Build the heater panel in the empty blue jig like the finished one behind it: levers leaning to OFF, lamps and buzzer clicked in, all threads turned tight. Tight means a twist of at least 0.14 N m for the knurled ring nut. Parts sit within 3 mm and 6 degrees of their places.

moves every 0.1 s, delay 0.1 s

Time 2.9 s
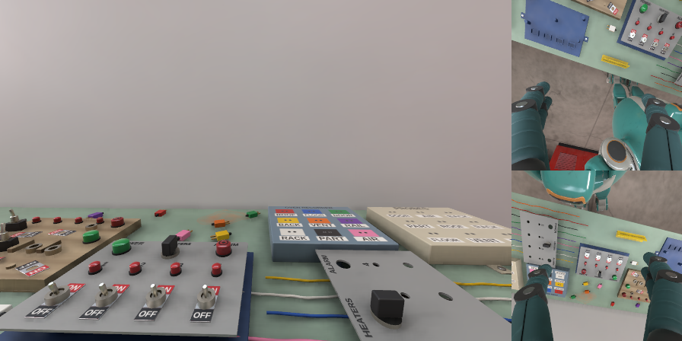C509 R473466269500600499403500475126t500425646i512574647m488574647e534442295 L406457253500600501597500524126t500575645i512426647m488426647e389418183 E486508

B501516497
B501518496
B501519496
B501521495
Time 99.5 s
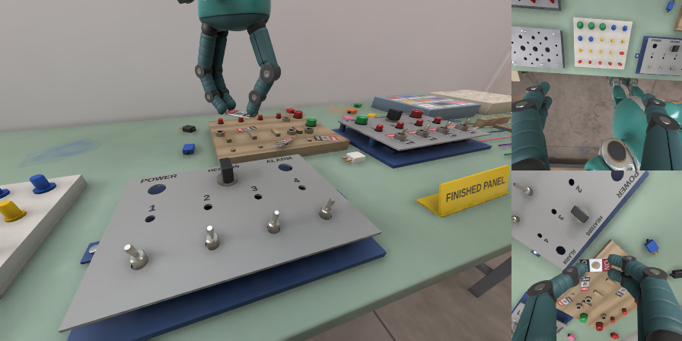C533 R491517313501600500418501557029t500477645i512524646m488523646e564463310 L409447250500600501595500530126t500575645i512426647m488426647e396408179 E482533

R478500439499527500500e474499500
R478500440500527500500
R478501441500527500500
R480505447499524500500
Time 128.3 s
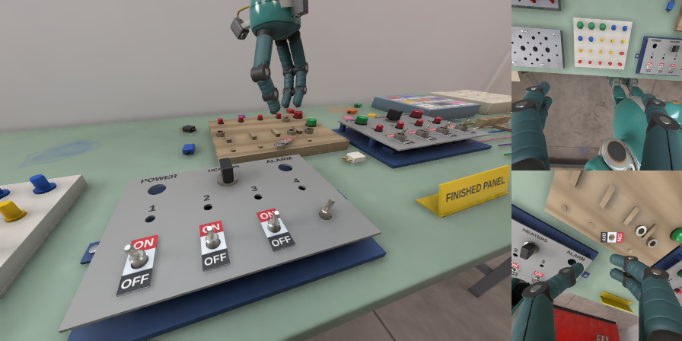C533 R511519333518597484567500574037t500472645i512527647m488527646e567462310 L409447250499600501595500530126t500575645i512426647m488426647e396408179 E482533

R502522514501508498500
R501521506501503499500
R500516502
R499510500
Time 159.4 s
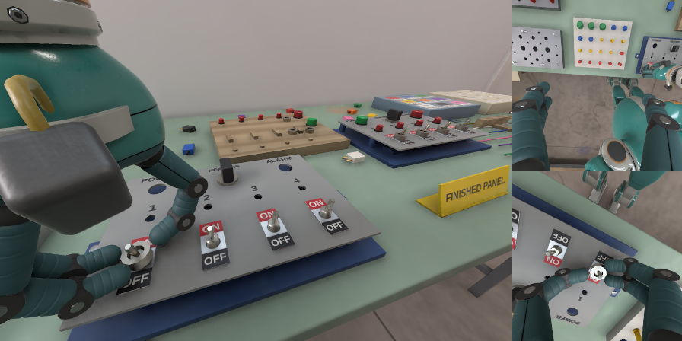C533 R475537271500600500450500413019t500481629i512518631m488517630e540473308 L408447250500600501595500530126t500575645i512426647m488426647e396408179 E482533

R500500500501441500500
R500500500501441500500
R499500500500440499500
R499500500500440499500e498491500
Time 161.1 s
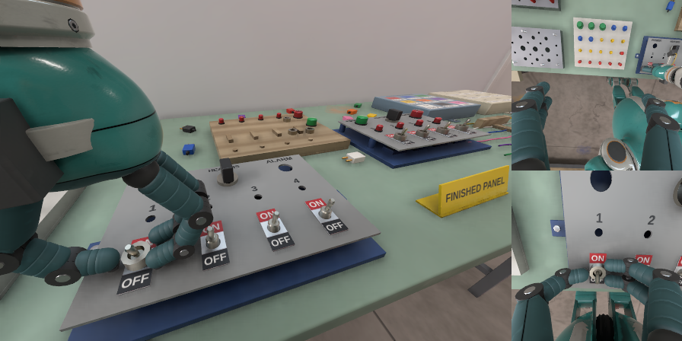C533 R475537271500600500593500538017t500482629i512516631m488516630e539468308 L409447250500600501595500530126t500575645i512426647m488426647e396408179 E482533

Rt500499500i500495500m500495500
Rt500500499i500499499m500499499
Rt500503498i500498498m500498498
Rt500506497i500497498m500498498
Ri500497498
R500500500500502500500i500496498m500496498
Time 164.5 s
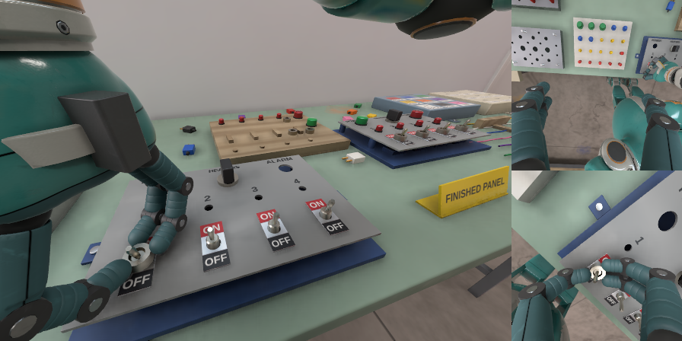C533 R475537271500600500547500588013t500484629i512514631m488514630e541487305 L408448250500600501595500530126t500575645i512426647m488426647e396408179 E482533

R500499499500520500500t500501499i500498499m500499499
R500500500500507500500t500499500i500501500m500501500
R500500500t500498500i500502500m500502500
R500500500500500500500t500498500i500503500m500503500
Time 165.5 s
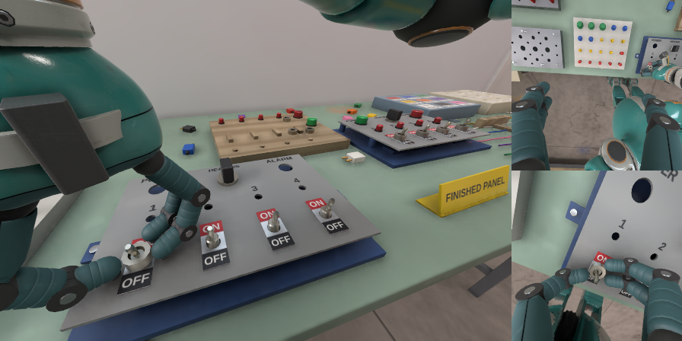C533 R475537271500600500566500575019t500481629i512518631m488517630e541488305 L409447250500600501595500530126t500575645i512426647m488426647e396408179 E482533

R500499500500459500500
R501500500500447500500
R501500500500442500500
R501500500500441499500
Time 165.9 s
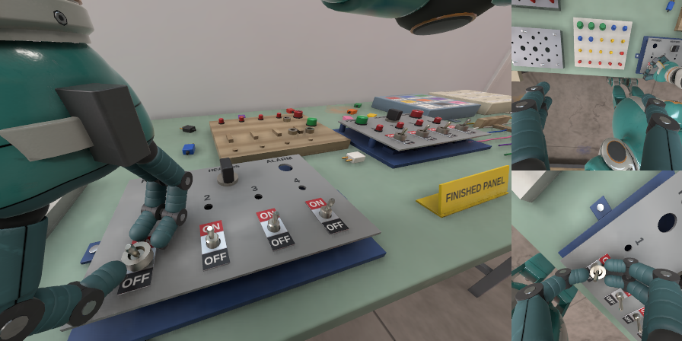C533 R475537271500600500505500600019t500481629i512518631m488517630e541484306 L409447250500600501595500530126t500575645i512426647m488426647e396408179 E482533

R500500500501441500500
R500500500500440500500
R500500501500441499500
R501500501500441499500e500488502
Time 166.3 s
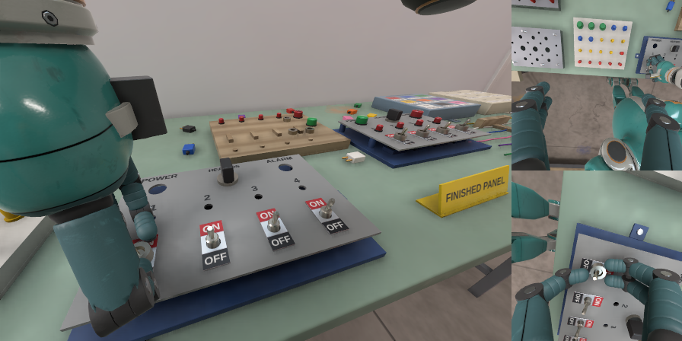C533 R476537271500600500433500574019t500481629i512518631m488517630e541481307 L409447250500600501595500530126t500575645i512426647m488426647e396408179 E482533

R501500501500441500500
R500500501500441500500
R500500500500441500500
R499500501500440500500
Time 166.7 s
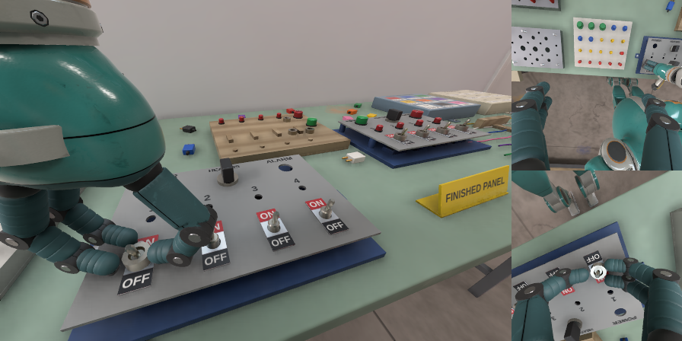C533 R476537271500600500401500484019t500481629i512518631m488517630e541476307 L409447250500600501595500530126t500575645i512426647m488426647e396408179 E482533

R499500501500440500500
R499500500501441500500
R500500500501441499500
R500500500500441499500
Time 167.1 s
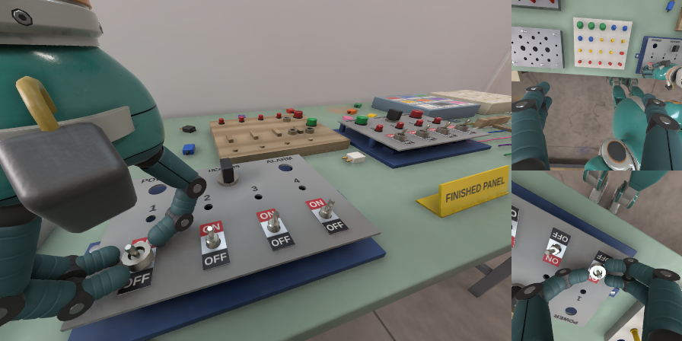C533 R475537272500600500451500413019t500481629i512518631m488517630e540473308 L409447250500600501595500530126t500575645i512426647m488426647e396408179 E482533

R499500500500440500500
R499500500500441500500
R499500500501441499500
R499500500501440500500
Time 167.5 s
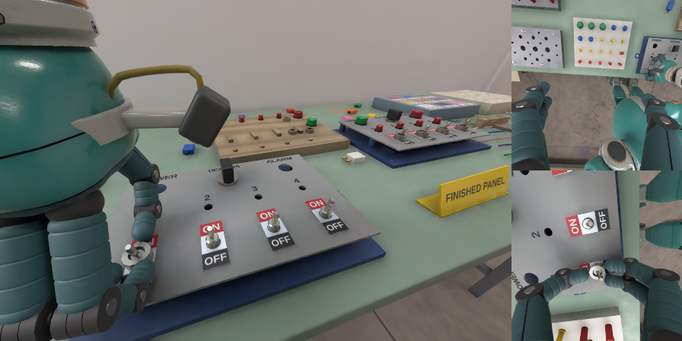C533 R475537272500600500537500407019t500481629i512518631m488517630e540471308 L409447250500600501595500530126t500575645i512426647m488426647e396408179 E482533

R499500500500440500500
R500500500500440499500e499491500
R500500499500441499500
R500499499500443500500
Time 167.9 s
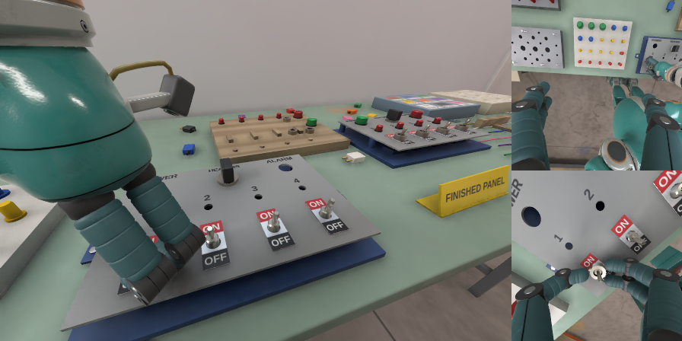C533 R475537271500600500592500462019t500481629i512518631m488517630e539469308 L409447250500600501595500530126t500575645i512426647m488426647e396408179 E482533

R500500499500452500500
R500500500500463500500
R500501500500479500500
R500500500500493500500
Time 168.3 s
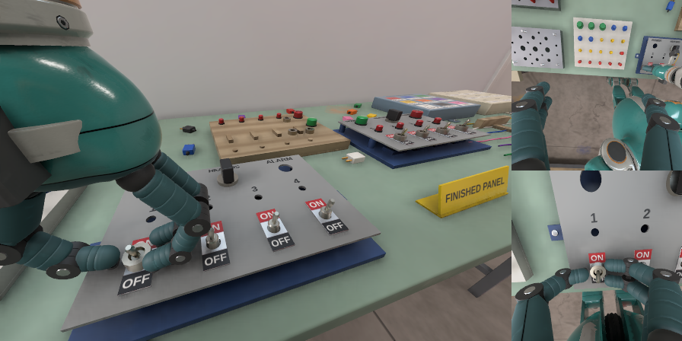C533 R475537271500600500593500537019t500481629i512518631m488517630e539467307 L409448250500600501595500530126t500575645i512426647m488426647e396408179 E482533

R500500500
hold
Rt500504501i500496500m500497500
Rt500505501i500495500m500495500
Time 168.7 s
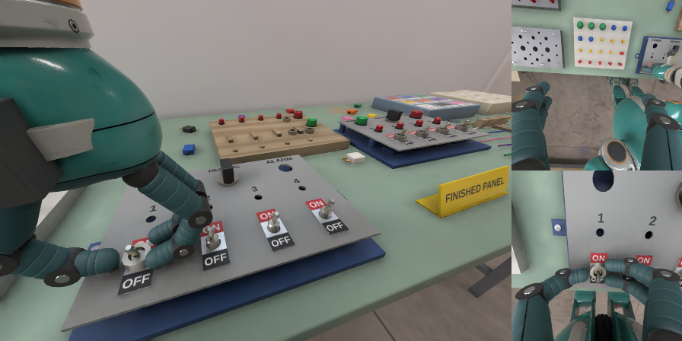C533 R475537271500600500592500539018t500482629i512517631m488517630e539468307 L409448250500600501595500530126t500575645i512426647m488426647e396408179 E482533

Rt500505500i500495500
Rt500499500i500495500m500495500
Rt500499499i500499499m500499499
Rt500502498i500498498m500498498
Rt500505497i500498498m500498498
hold
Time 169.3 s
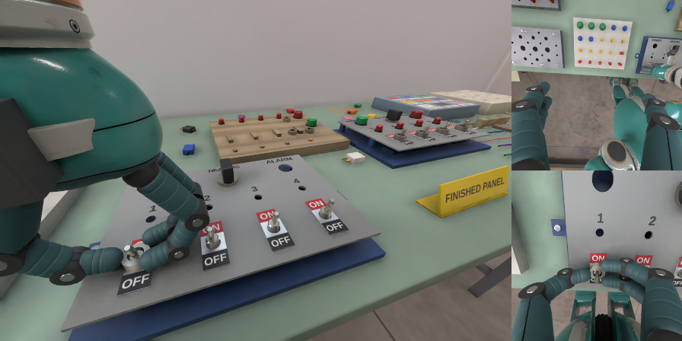C533 R475537271500600500592500539011t500485629i512513630m488513630e539468307 L408448250500600501595500530126t500575645i512426647m488426647e396408179 E482533

R500500500500501500500i500497499m500497499
R500500500500512500500t500503499
R500500500500526500500
R500500500500540500500
R500500501500552500500
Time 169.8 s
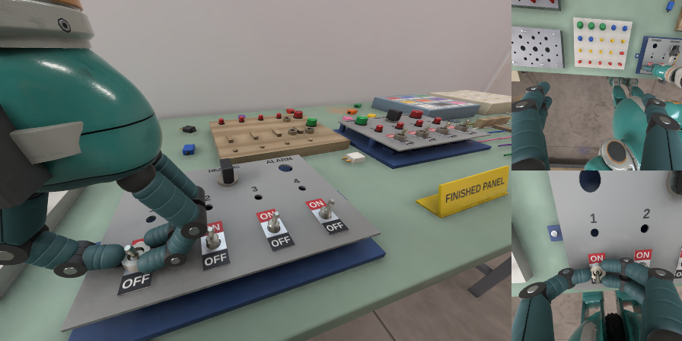C533 R475537271500600500599500512011t500485629i512513631m488513630e539469307 L409448250500600501595500530126t500575645i512426647m488426647e396408179 E482533

R500500501500558501500e501502500
R501500501500559501500
R501500501500559500500t500504498i500497498m500496498
R501500501500560500500t500505498i500496498
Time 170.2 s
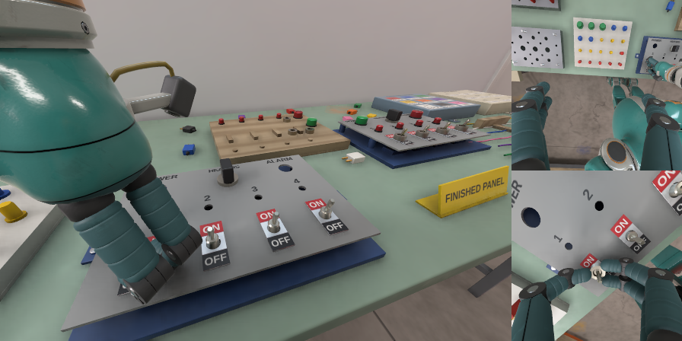C533 R475537271500600500574500432011t500485629i512513631m488513631e540470307 L408448250500600501595500530126t500575645i512426647m488426647e396408179 E482533

R501500501500559501500
R501500501500560501500e502503500
R501500501499560500500t500504498
R501500500499560500500
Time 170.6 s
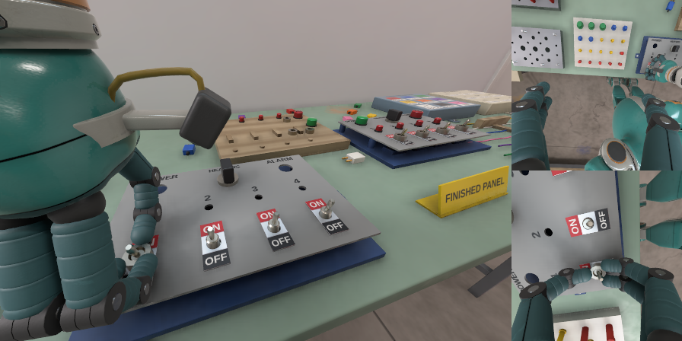C533 R475537272500600500493500400011t500485629i512513631m488514631e540472307 L409448250500600501595500530126t500575645i512426647m488426647e396408179 E482533

R501500500500559500500
R501500500500559500500
R501500500500559501500
R501500499500559501500e501505500
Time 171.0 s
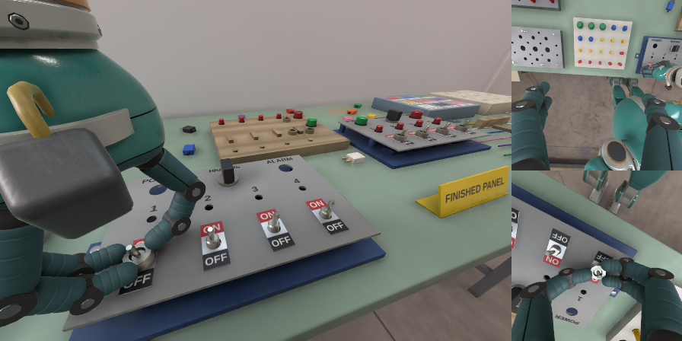C533 R476537272500600500418500443011t500485629i512513631m488514631e541476307 L408448250500600501595500530126t500575645i512426647m488426647e396408179 E482533

R501500499500560500500
R501500499500560500500
R500500499500559501500
R500500499500560501500
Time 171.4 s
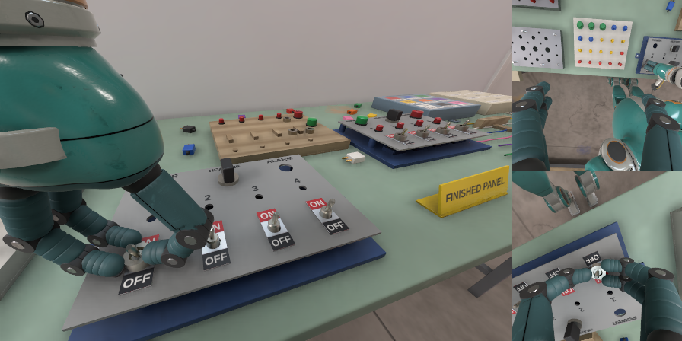C533 R476537271500600500404500529011t500485629i512513631m488514631e541479307 L408448250500600501595500530126t500575645i512426647m488426647e396408179 E482533

R500500499499559500500
R500500499499559500500e500507499
R500500499500559501500
R500500499500559501500
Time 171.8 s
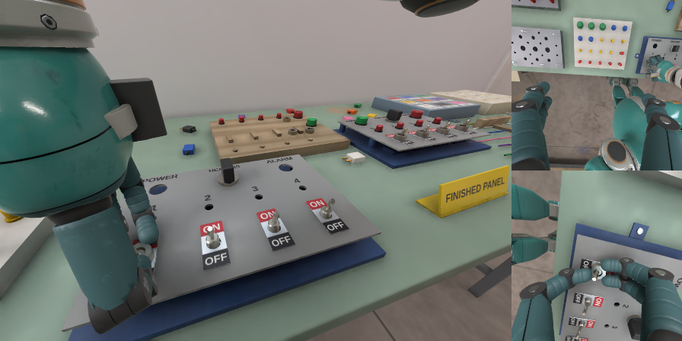C533 R475537271500600500463500593011t500485629i512513631m488514631e541483306 L408448250500600501595500530126t500575645i512426647m488426647e396408179 E482533

R500500500500559500500
R500500500500557500500
R500500500500549500500t500503499i500495497m500495497e500507498
R500500499500537500500i500496498m500496498
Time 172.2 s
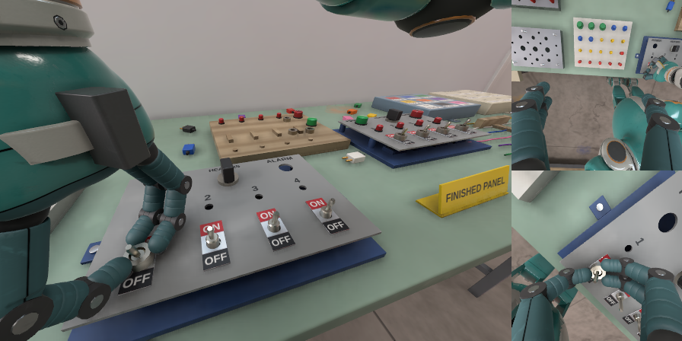C533 R475537271500600500547500589011t500485629i512513631m488514631e541487305 L408447250500600501595500530126t500575645i512426647m488426647e396408179 E482533

R500500499500521500500t500501499i500499499m500498499
Rt500499500i500501500m500501500
Rt500498500i500502500m500502500
Rt500497500i500504500m500504500
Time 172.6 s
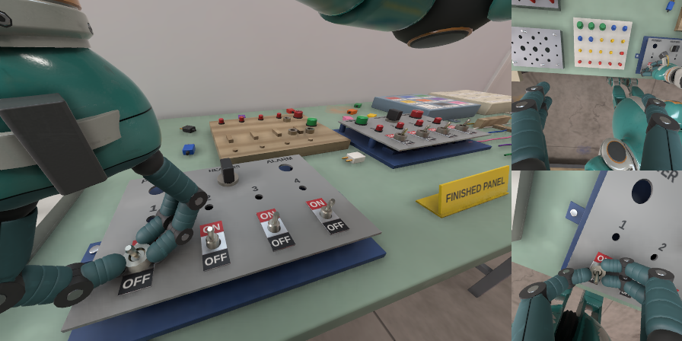C533 R475537271500600500568500573012t500484629i512514631m488514631e540488305 L409447250500600501595500530126t500575645i512426647m488426647e396408179 E482533

Rt500497500
hold
Ri500502500
R500500501500499500500i500501500
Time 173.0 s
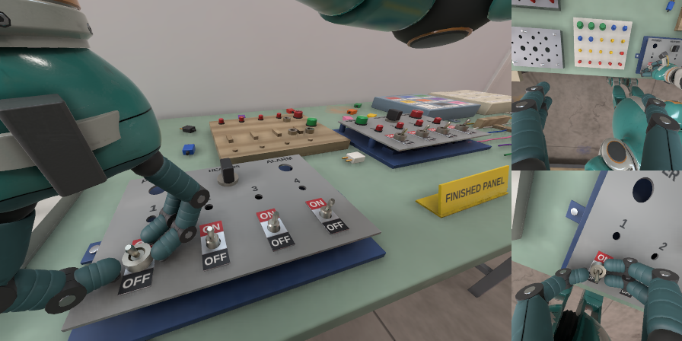C533 R475537271500600500568500573019t500481629i512517631m488517631e540488305 L409447250500600501595500530126t500575645i512426647m488426647e396408179 E482533

R500499501500490500500
R500499500500477500500
R500500500500462500500
R501500500500450500500
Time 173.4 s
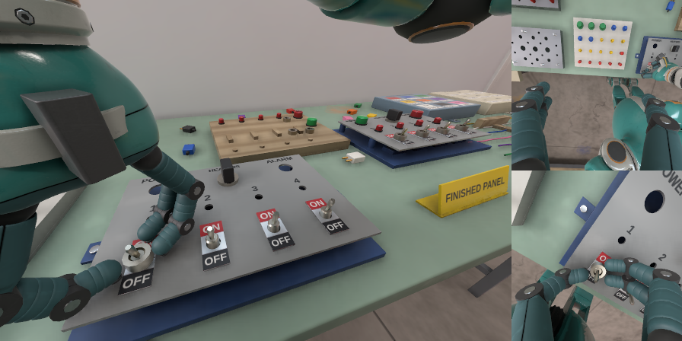C533 R475537271500600500540500592020t500481629i512518631m488517631e540486305 L409447250500600501595500530126t500575645i512426647m488426647e396408179 E482533

R501500500500445500500
R501500500500444500500
R501500500500443500500
R500500501501443500500
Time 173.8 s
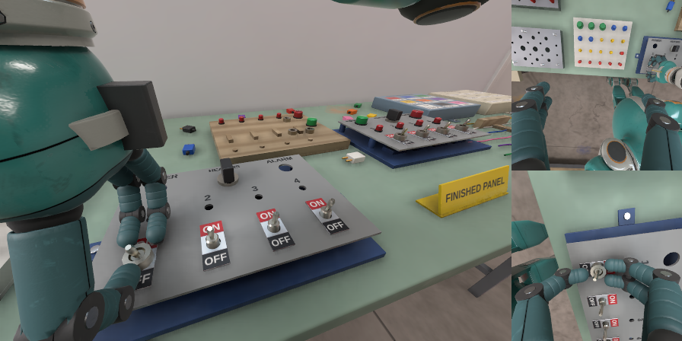C533 R476537271500600500457500590020t500481629i512518631m488517631e541482306 L409447250500600501595500530126t500575645i512426647m488426647e396408179 E482533

R500500501501444500500
R501500500500443499500
R501500500500443499500e499488502
R500500501500443500500
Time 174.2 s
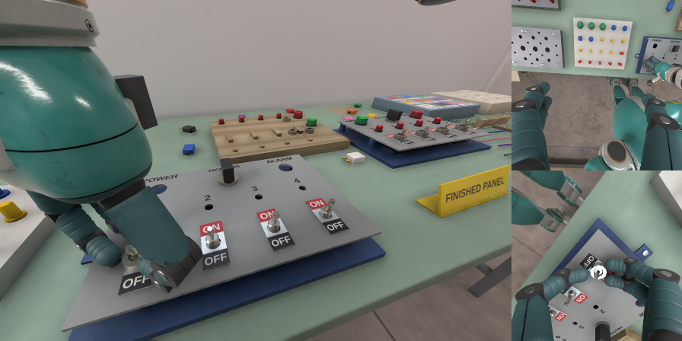C533 R476537271500600500404500526020t500481629i512518631m488517631e541478307 L409447250500600501595500530126t500575645i512426647m488426647e396408179 E482533

R500500501500444500500
R500500501500444499500
R500499501501443499500
R499500500500443500500
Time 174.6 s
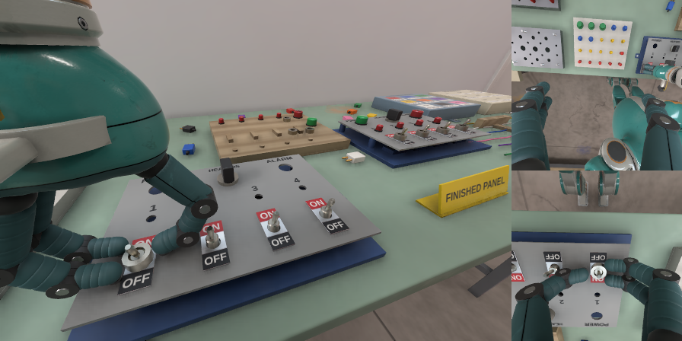C533 R476537272500600500417500444020t500481629i512518631m488517631e541475307 L408447250500600501595500530126t500575645i512426647m488426647e396408179 E482533

R499500500500443500500
R499500501501443499500
R499500501501443499500
R499500500500444499500
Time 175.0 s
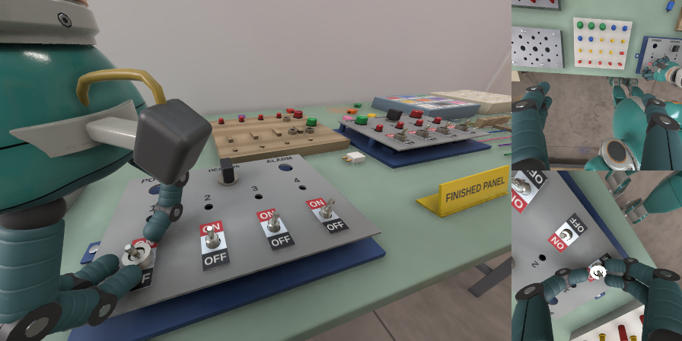C533 R475537272500600501488501401020t500481629i512518631m488517631e540472308 L408447250500600501595500530126t500575645i512426647m488426647e396408179 E482533

R500500500500443500500
R500500500500443500500
R499500500500443499500
R499500499500444499500
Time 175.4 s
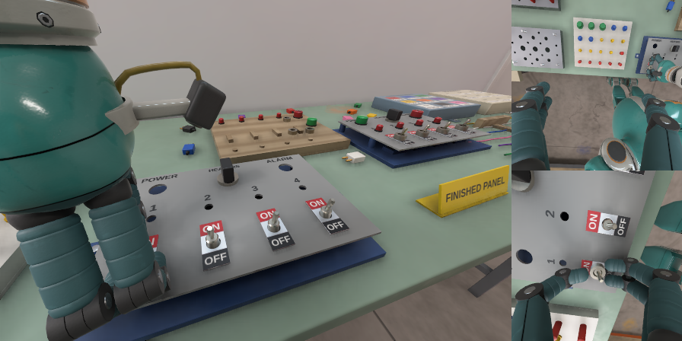C533 R475537272500600500568500427020t500481629i512518631m488517631e539470308 L409447250500600501595500530126t500575645i512426647m488426647e396408179 E482533

R500501499500455500500
R500501500500467500500e500495500
R500500500500481500500
R500500500
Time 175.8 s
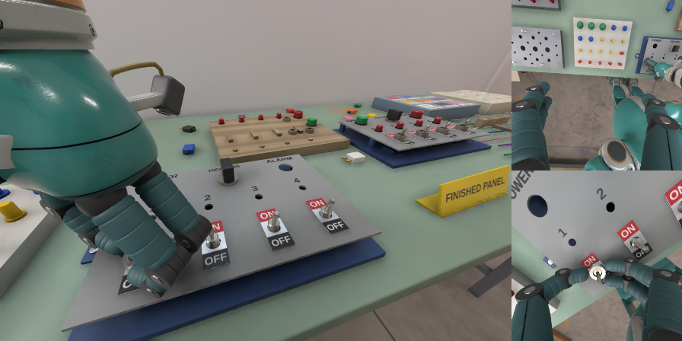C533 R475537271500600500595500470020t500481629i512518631m488517631e539468308 L409447250500600501595500530126t500575645i512426647m488426647e396408179 E482533

R500501500500499500500
hold
Rt500504501i500496500m500496500
Rt500505501i500494500m500495500
Rt500505500m500495500
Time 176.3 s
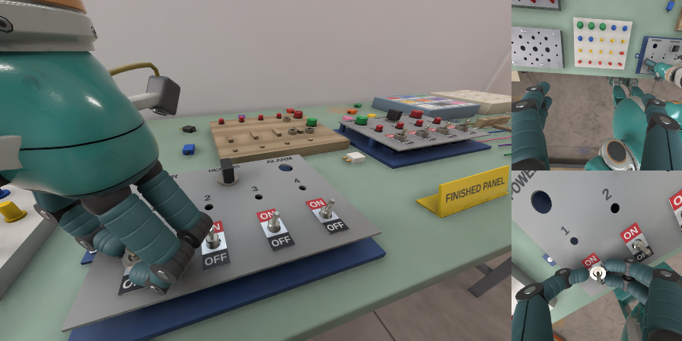C533 R475537271500600500596500471018t500482629i512517631m488517631e539469308 L409447250500600501595500530126t500575645i512426647m488426647e396408179 E482533

Rt500499499i500494499m500500499
Rt500506495i500494496m500494496
Rt500515490i500488492m500487493
R500500500500502500500t500518488i500486491m500486492
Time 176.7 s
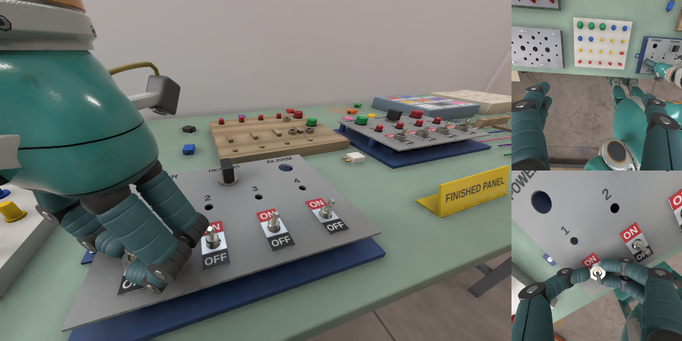C533 R475537271500600500596500471012t500484629i512513631m488514630e539469308 L409448250500600501595500530126t500575645i512426647m488426647e396408179 E482533

R500499500500512500500t500515491i500488492m500487493
R500500500500524500500t500516491i500487492m500486493
R500500501500539501500t500516490
R500500501500551501500i500486491m500485492
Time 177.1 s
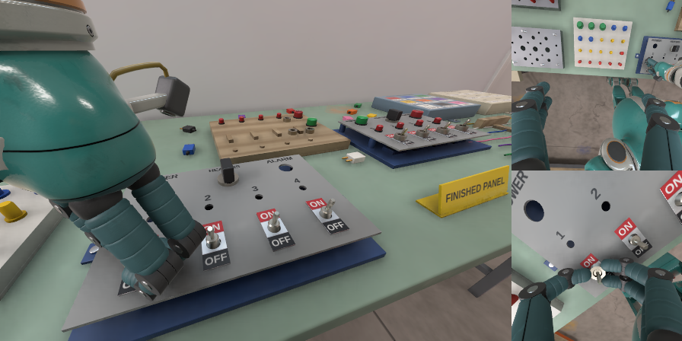C533 R475537271500600500589500454012t500485629i512513631m488514630e539469308 L409447250500600501595500530126t500575645i512426647m488426647e396408179 E482533

R501500500500556500500i500485491
R501500500500557500500t500518487i500484489m500483490e500503500
R501500500500557500500t500520486i500482488m500482489
R501500500500558501500m500481489
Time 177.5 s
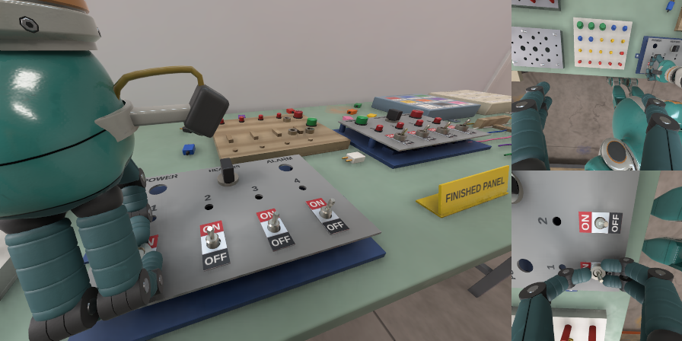C533 R475537272500600500517500401012t500485629i512513631m488514631e540472308 L408448250500600501595500530126t500575645i512426647m488426647e396408179 E482533

R501500500500558501500
R501500500499556500500
R500500500499547500500
R500500500500535500500e500500500
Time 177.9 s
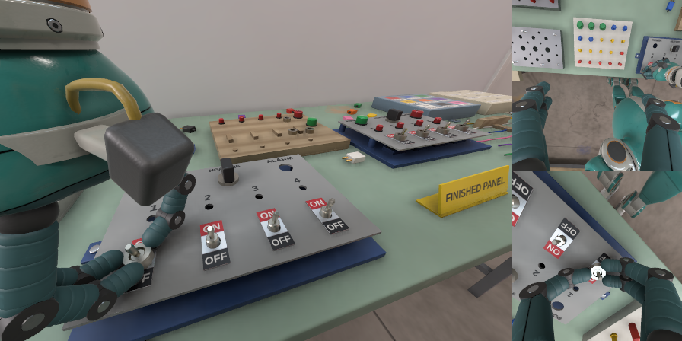C533 R476537271500600500438500422012t500485629i512513631m488514631e541475307 L408447250500600501595500530126t500575645i512426647m488426647e396408179 E482533

R500500500500529500500
R501500500500528500500
R501500500500527500500
R501500500500528500500
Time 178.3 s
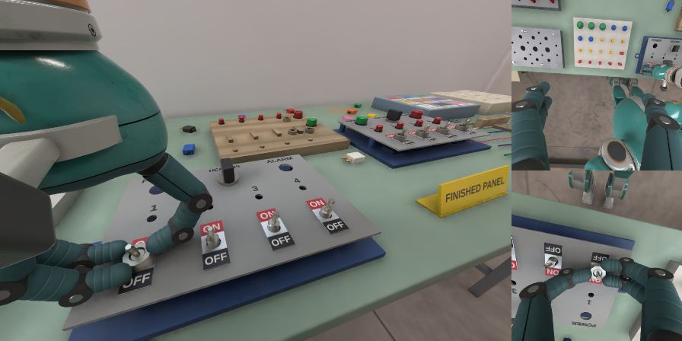C533 R476537271500600500410500456012t500485629i512513631m488514631e541476307 L408447250500600501595500530126t500575645i512426647m488426647e396408179 E482533

R501500500500528500500
R501500500500527500500
R501500500500521500500
R501500501500513500500
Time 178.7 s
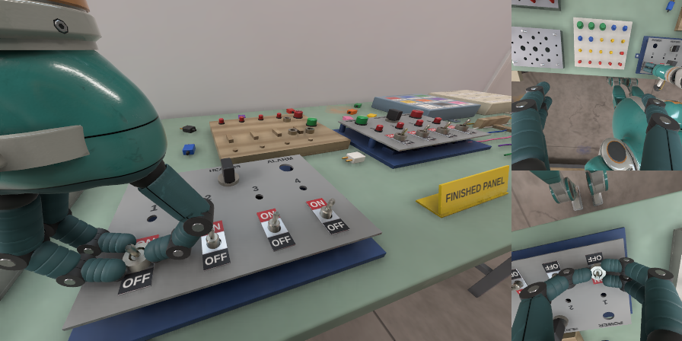C533 R476537271500600500400500495012t500485629i512513631m488515631e541477307 L408447250500600501595500530126t500575645i512426647m488426647e396408179 E482533

R501500501500510500500
R501500501500510500500
R500500500500498500500
hold
